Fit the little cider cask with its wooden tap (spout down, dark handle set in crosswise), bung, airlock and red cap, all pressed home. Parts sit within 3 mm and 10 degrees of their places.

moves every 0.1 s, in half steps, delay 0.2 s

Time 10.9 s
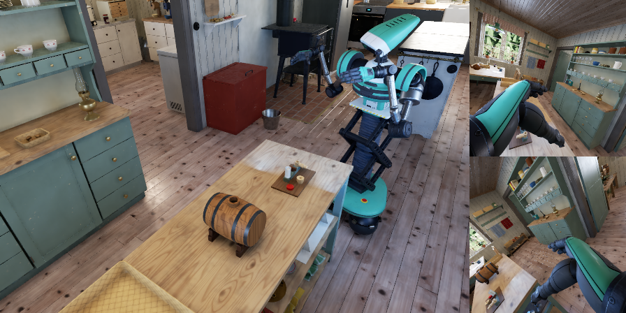C533 R601649777473536411404492526096t515488623i521606624m504606625r487607622l472604602e673711801 L636630643417543535552541574096t515512623i521394624m504394625r487393622l472396602e715699621

B502458536
B502460534
B502463532
B502465530
B501468527
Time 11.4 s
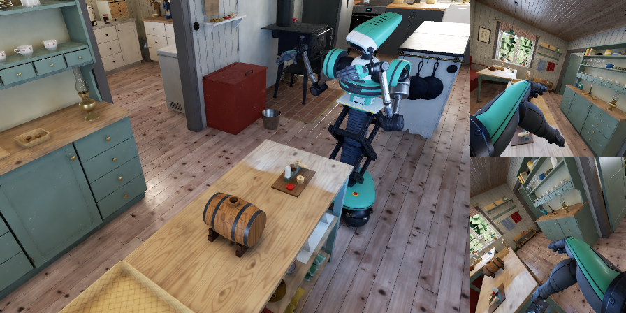C533 R579649778485536408401492512096t515488623i521606624m504606625r487607622l472604602e646711812 L632630650412543523541541581096t515512623i521394624m504394625r487393622l472396602e713699640

B501471525
B501474522
B501476520
B500479518
B500482515
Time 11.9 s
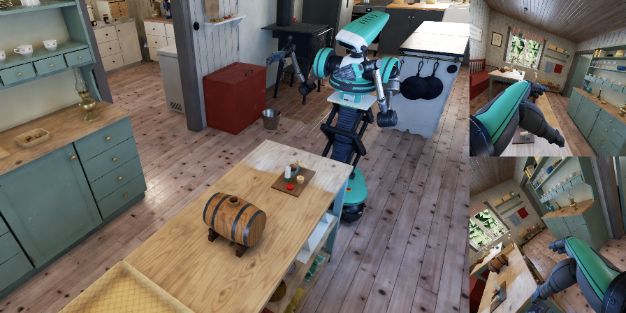C533 R563649777495536407400492502096t515488623i521606624m504606625r487607622l472604602e627711817 L629630654411543514533541585096t515512623i521394624m504394625r487393622l472396602e711699652

B501485512
B501489510
B500492508
B500495505
hold
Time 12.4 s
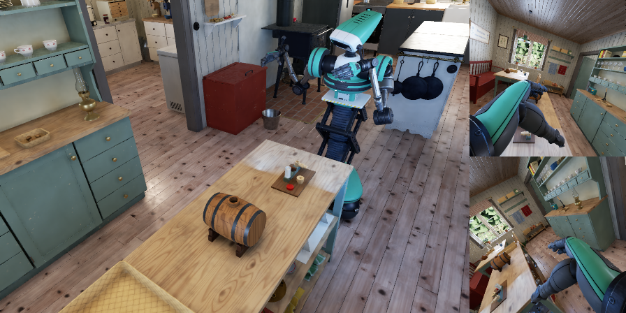C533 R554649776500536407400492497096t515488623i521606624m504606625r487607622l472604602e616711819 L627630657410543509528541586096t515512623i521394624m504394625r487393622l472396602e709699659

B500498501
B500496503
B500493506
B500490508
B500486511
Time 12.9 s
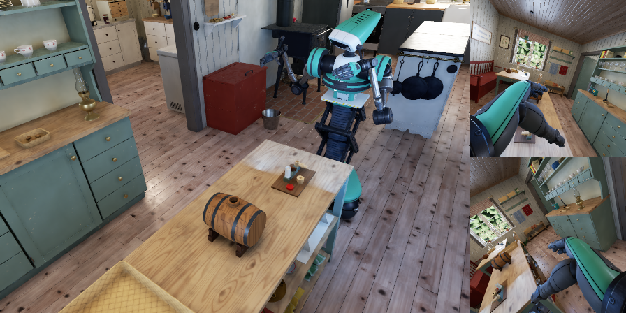C533 R553648775501536407400491496096t515488623i521606624m504606625r487607622l472604602e613711819 L627630657410542508527541587096t515512623i521394624m504394625r487393622l472396602e708699661

B500484514
B500481516
B500478518
B500475521
B500473524
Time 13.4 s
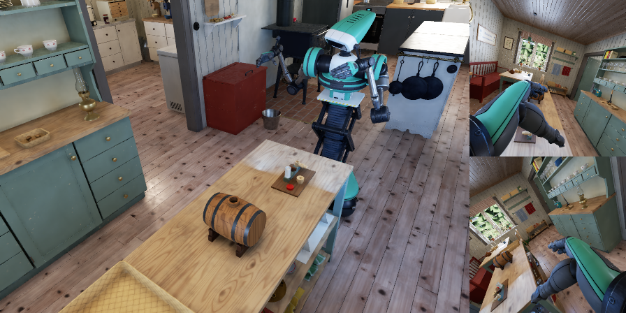C533 R546648773505536407401492491096t515488623i521606624m504606625r487607622l472604602e604711821 L625630659410542504523541588096t515512623i521394624m504394625r487393622l472396602e706699667

B500470526
B500467528
B500465530
B501462532
B501460534
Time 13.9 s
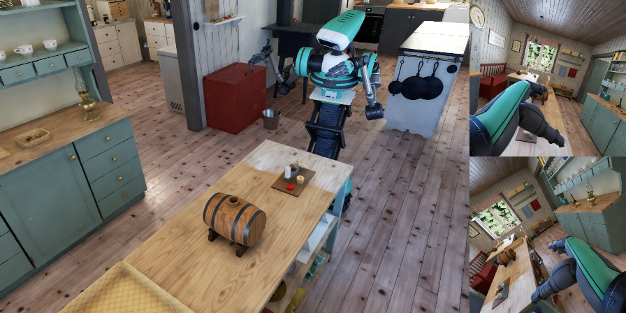C533 R532648770514536408402491482096t515488623i521606624m504606625r487607622l472604602e586711822 L622630663410542496515541590096t515512623i521394624m504394625r487393622l472396602e702699678

B501458536
B501456538
B501453540
B501451542
B501450543
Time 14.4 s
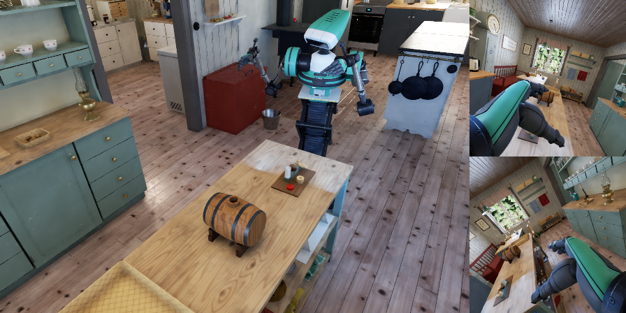C533 R513648762526536410405492469096t515488623i521606624m504606625r487607622l472604602e559711821 L616630668411542484503541591096t515512623i521394624m504394625r487393622l472396602e693699694

B501449544
B501447546
B501445547
B502444548
B502443548
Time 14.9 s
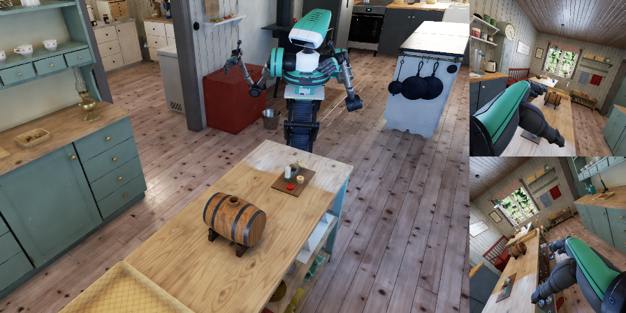C533 R491648749540536416412492454096t515488623i521606624m504606625r487607622l472604602e527711815 L608630674415542469488541590096t515512623i521394624m504394625r487393622l472396602e680699711

B502442549
B501441550
B502441551
B502440552
B502440552
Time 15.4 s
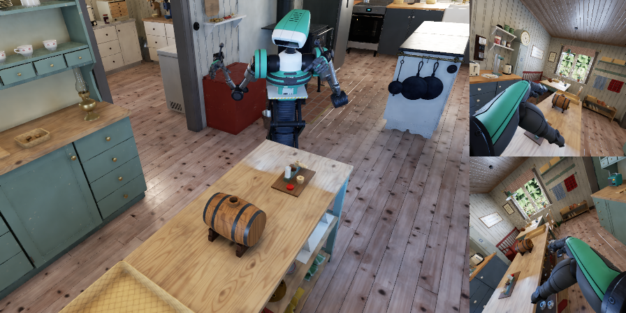C533 R469648730555536425422492439096t515488623i521606624m504606625r487607622l472604602e492711802 L598630678422542454472541587096t515512623i521394624m504394625r487393622l472396602e662699728

B502440552
B502440551
B502439551
B502439552
B502440552
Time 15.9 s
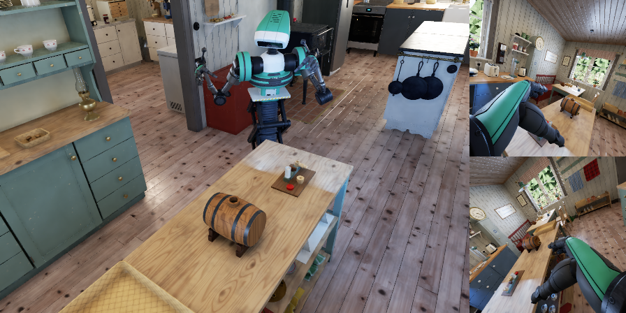C533 R450648707569536437435492424096t515488623i521606624m504606625r487607622l472604602e459711781 L587630680432542440455541579096t515512623i521394624m504394625r487393622l472396602e640699742

B501441550
B501442549
B502443549
B502444549
B502445548
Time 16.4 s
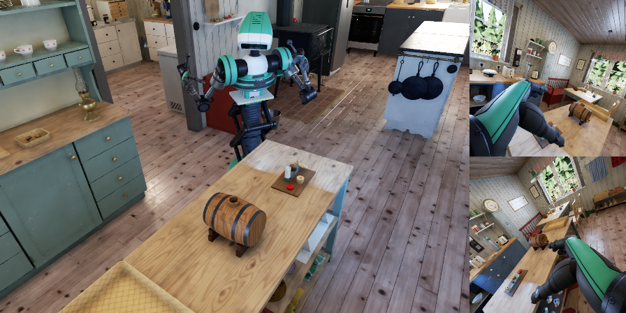C533 R436649680580536451451492413096t515488623i521606624m504606625r487607622l472604602e430711755 L575630680445543428441541569096t515512623i521394624m504394625r487393622l472396602e615699752

B501446546
B501447545
B501449543
B501451542
B501453541
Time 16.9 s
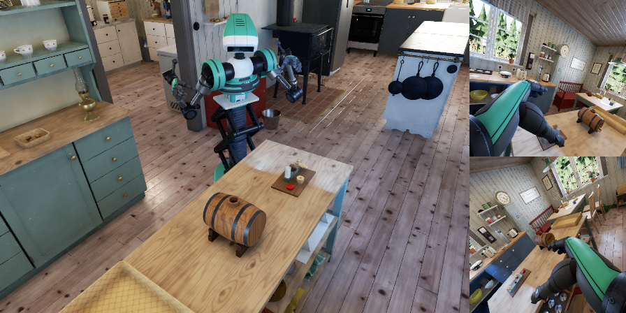C533 R428649653587536466467492406096t515488623i521606624m504606625r487607622l472604602e409711726 L565630679459543419429541557096t515512623i521394624m504394625r487393622l472396602e592699756

B501454539
B501456537
B501459535
B500461533
B500464531
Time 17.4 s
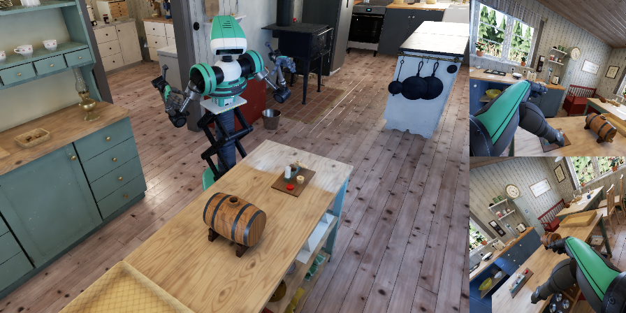C533 R425649630591536480482492402096t515488623i521606624m504606625r487607622l472604602e396711699 L557630676472543414422541546096t515512623i521394624m504394625r487393622l472396602e571699756

B500466529
B501469527
B500471525
B500474523
B500476520
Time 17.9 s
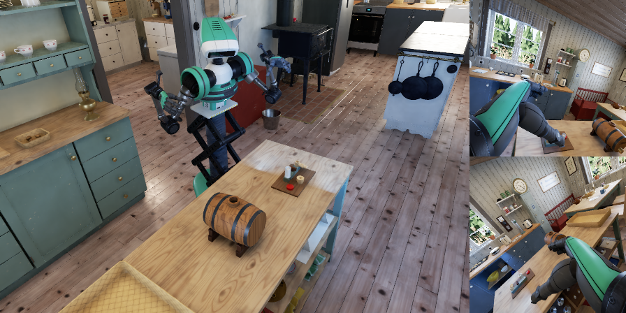C533 R425649612593536491493492401096t515488623i521606624m504606625r487607622l472604602e388711677 L551630673482543411417541537096t515512623i521394624m504394625r487393622l472396602e556699754

B500479517
B500483515
B500486512
B500488510
B500491507
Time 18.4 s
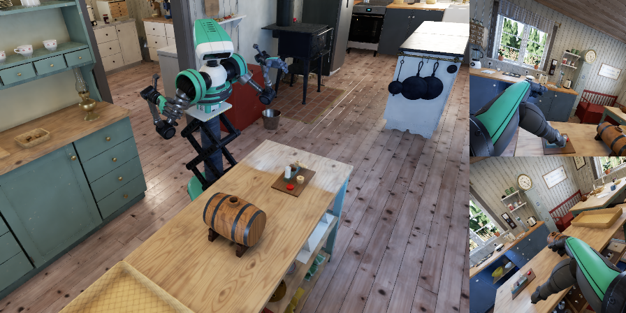C533 R426649600593536498501492400096t515488623i521606624m504606625r487607622l472604602e384711663 L547630670489543410414541531096t515512623i521394624m504394625r487393622l472396602e546699752

B500495505
hold
hold
hold
hold
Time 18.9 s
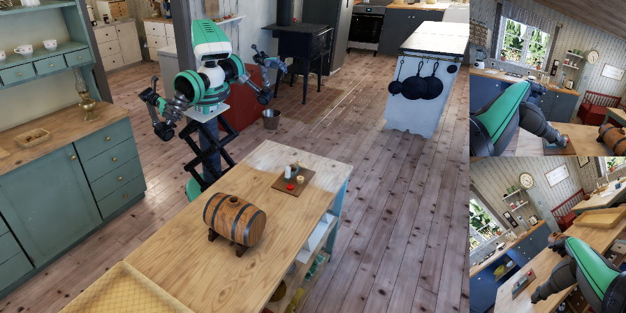C533 R427649597593536500503492400096t515488623i521606624m504606625r487607622l472604602e384711658 L546630669491543410414541528096t515512623i521394624m504394625r487393622l472396602e543699751

hold
hold
B500498500
B501493499
B503486499
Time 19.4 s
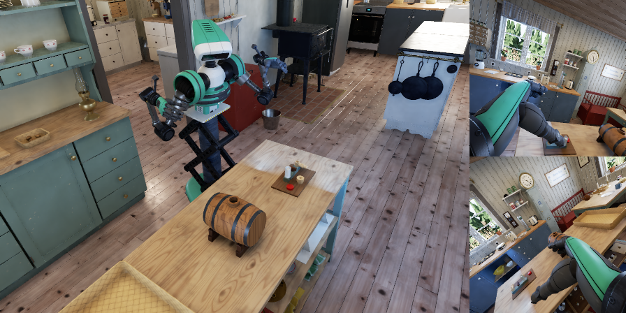C533 R427649597593536500503492400096t515488623i521606624m504606625r487607622l472604602e384711658 L546630670491543410414541528096t515512623i521394624m504394625r487393622l472396602e543699751

B504480498
B504474498
B505468497
B506463497
B507459496
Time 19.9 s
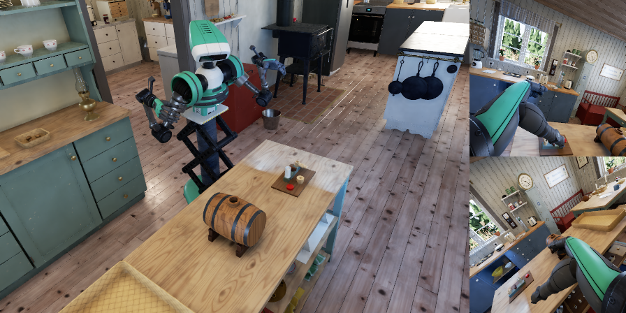C533 R423648590593536499502492400096t515488623i521606624m504606625r487607622l472604602e379711651 L542630662490542410414541529096t515512623i521394624m504394625r487393622l472396602e540699743

B508454496
B509450495
B509446495
B509443495
B510440495
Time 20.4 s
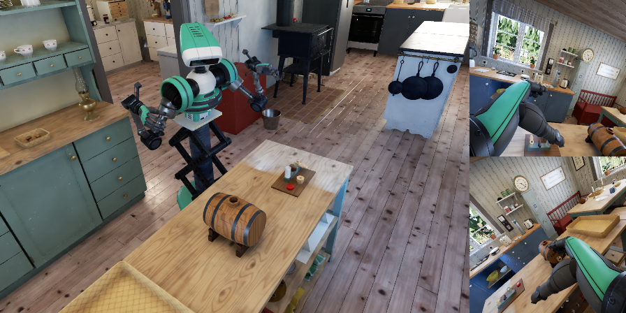C533 R410648569593536498501491400096t515488623i521606624m504606625r487607622l472604602e367711631 L531630639489542410414541530096t515512623i521394624m504394625r487393622l472396602e529699721

B511438494
B511436494
B510435494
B510435494
B511436494
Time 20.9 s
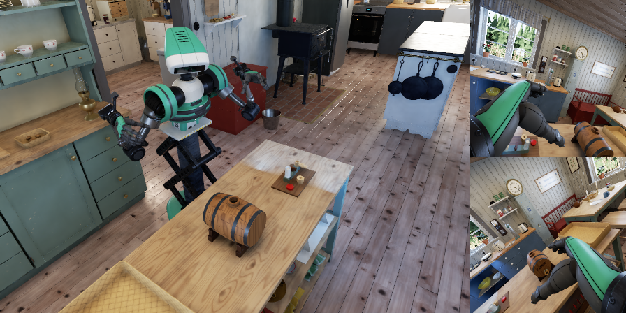C533 R391648540593536496499492400096t515488623i521606624m504606625r487607622l472604602e350711603 L513630608487542410415541532096t515512623i521394624m504394625r487393622l472396602e513699689

B511436494
B510437495
B510440495
B510443495
B509446495
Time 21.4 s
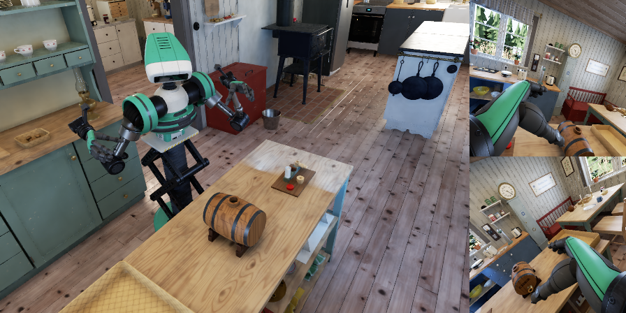C533 R371649510593536494497492400096t515488623i521606624m504606625r487607622l472604602e331711574 L494630575485543411415541534096t515512623i521394624m504394625r487393622l472396602e496699657

B508449495
B508453495
B508458496
B506463497
B505468497
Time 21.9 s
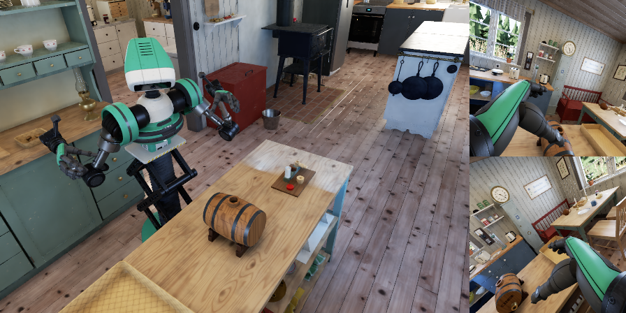C533 R353649485593536492495492400096t515488623i521606624m504606625r487607622l472604602e314711550 L477630548483543411416541535096t515512623i521394624m504394625r487393622l472396602e481699630

B504474498
B504480498
B503486499
B502492499
hold
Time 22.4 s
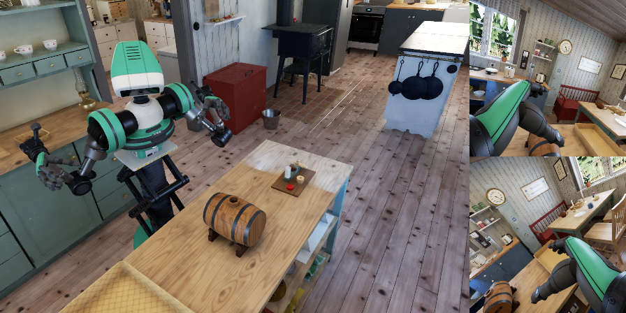C533 R342649471593536491494492401096t515488623i521606624m504606625r487607622l472604602e305711537 L467630533483543411417541536096t515512623i521394624m504394625r487393622l472396602e473699615

hold
hold
Li499500500m500504500
Li498500500m500524497r500516501l500505502
Li496500500m501550480r500543492l502529507
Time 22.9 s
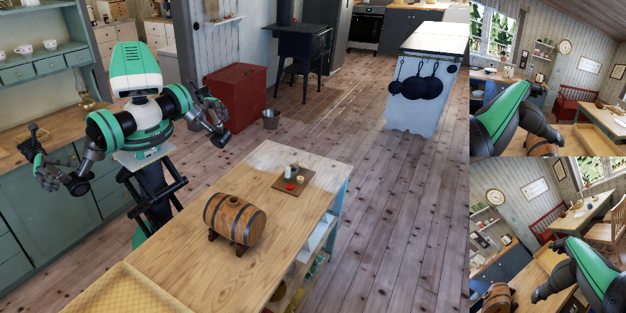C533 R342648470593536491494491401096t515488623i521606624m504606625r487607622l472604602e304711535 L467630532482542411417541536096t515512623i521394624m504394625r487393622l472396602e472699613

Li495500500m502554456r502562465l506558491
Lm502534457r503547448l507558463
Lm501512474l505532455
Ll501507470
Lm500501495l500499487
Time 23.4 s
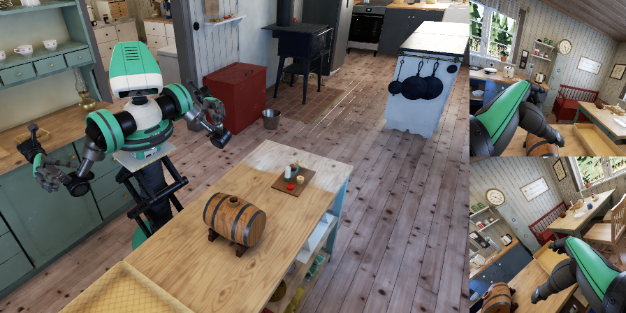C533 R342649470593536491494492401096t515488623i521606624m504606625r487607622l472604602e304711535 L467630531482543411417541536072t515512623i516395624m506454586r489457589l478455593e472699613

Lr500500496
Rt511507502i500505498m500502500
Rt543533499i502515493m500510498r500506498l499501499 Ll500500499
Rt559563483i504530481m500524494r498514495l496506496
Rt544585463i505529479m500538483r496528485l492513490
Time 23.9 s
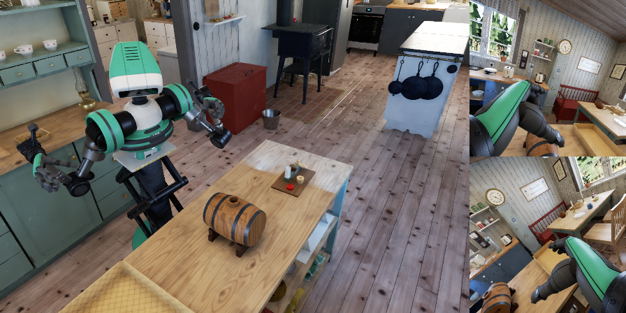C533 R342649470593536491494492401096t517489624i521607624m504607625r487607622l472604602e304711535 L467630531482543411417541536071t515512623i515396624m506456575r490460567l479461560e472699613

Rt500585453i504523479m500534480r496529480l491515487
Rt483554468i502510489m501517488r497520484l492512488
Rt481525485m501508492r499510491
Rt490508496i500500499r499505495
R503500500t493504499i500500499l499504496 L501500502t500498501i500502501
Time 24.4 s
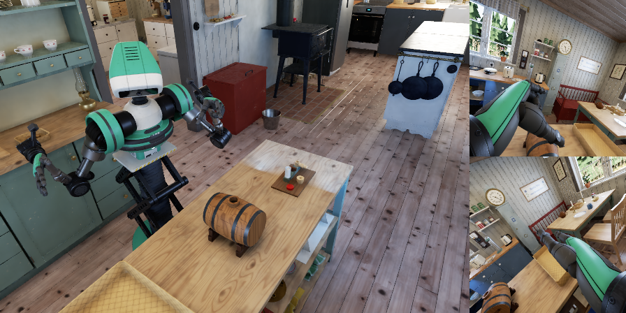C533 R342649470593536491494492401036t567595580i526641600m504650606r483640602l463617593e304711535 L467630531482543411417541536071t515512623i515396624m506456575r490460567l479461560e472699613

R524502500497494503500i500500499 L519510510500496503500t500493501i500507501
R552504503493488504500t498501499i501504495 L544522523501490504500t500488501i500512501
R579504503491482505500l499502497 L566532533500484506500t500486501i500512500
R599506505488476508500l499502497 L578540541501480507500i500511500
R606508504487474509500 L583544545502480509500i500511500
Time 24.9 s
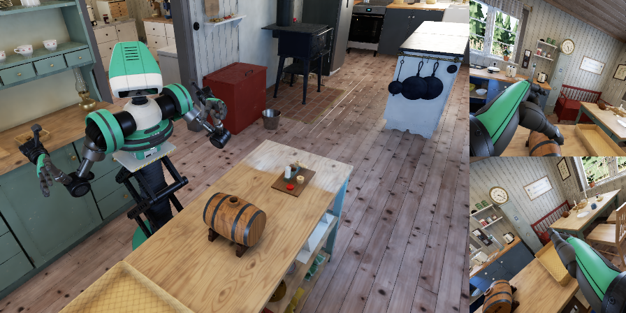C533 R347649470593537494498489401027t555603575i526638603m505653602r482645597l461621588e305711535 L471632534485543411415540534061t515507624i515404626m506456575r490460567l479461560e471701616

R605508502488474508500i500503496 L583546545502480509500t500497498i500511500
R606508504487476506500 L582546546501478507500t500492500i500504500
R607510505485476507500 L582548546501478507500t500489500i500505500
R609512507485474507500 L579548546501478510500t500497500i500502500
R609512507487474509500 L579548546501478510500t500487499i501517497m500500498r500499498l500499498
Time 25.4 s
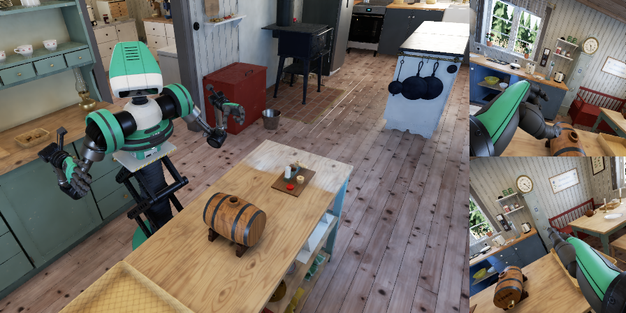C533 R375652471589545511523479405028t555604575i527640601m505653602r482645597l460621588e305709528 L494644545498543410407533517039t515493625i515421626m506456574r490460567l479461560e464709630

R607512505485474507500 L579550546501478507500t500499500i500501500m500500499r500500499l500500499
R606514507487474506500 L577554547502478509500t500497500m500500501
R607514508487474506500 L574554550502476509500i499493501m500500501l500500501
R608514510485474507500 L571554549502476509500
R608516510484472509500 L571558549501478510500
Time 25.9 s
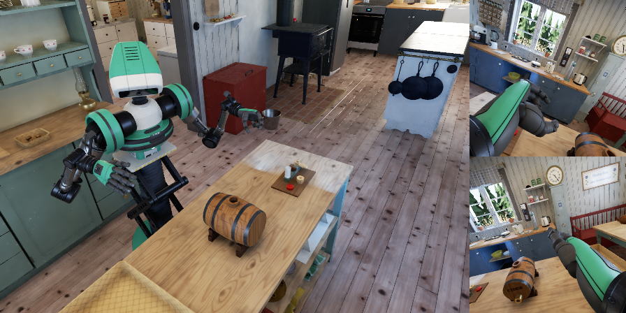C533 R404656474580554527548470417028t556604575i526640601m505653602r482645597l460621588e305701511 L516657558513544411403525499027t515484625i516426625m506457574r490460566l478461559e456714638

R606518510484472509500 L570560551501478510500
R603520509485474507500 L566560552501476507500
R602522508485474507500 L561560550501476507500e482506510
R600522509485472507500 L557564551501478510500
R604524514484470509500 L554568554501476510500
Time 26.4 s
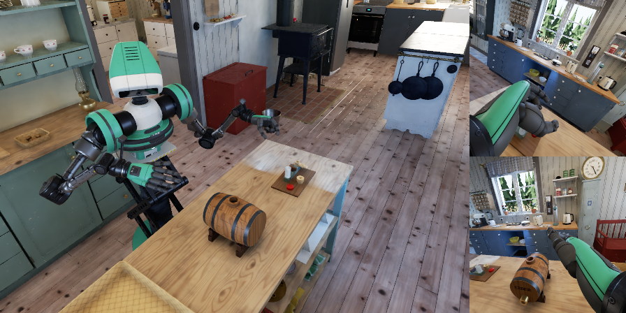C533 R433661477566565538570465438028t556603575i526640601m505653602r482645597l460621588e313683490 L536673571528546416404517478028t515483625i515424625m506457574r490460566l478461560e450716641

R606528519484470509500 L550572555502476509500
R603530522482470510500 L545574556502476509500
R597532524482468510500 L543576556501476510500
R592534527481468508500 L540576556501476510500
R589538527482468507500 L540578553502476509500
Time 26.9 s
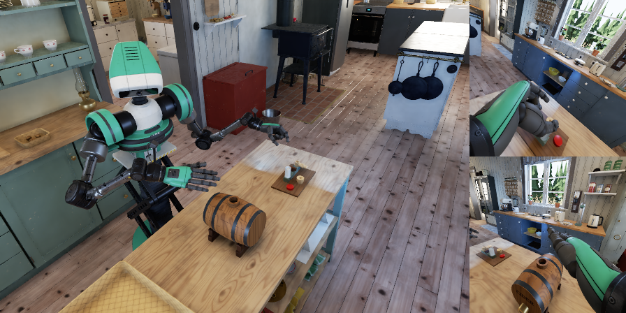C533 R460670481547576545587466465028t556604575i526640601m505653602r482645597l460621588e344684483 L551692586541550423410509458028t515483625i515424625m506457574r490460566l478461560e445719642

R587542525484468509500 L542580549502478509500
R587546525482468510500 L541578539502480509500e501502486
R587552525482470510500 L539572530501482507500e507500484
R578556523485472507500 L536564514501486504500e510500478
R562558520487476506500 L530558498501490504500
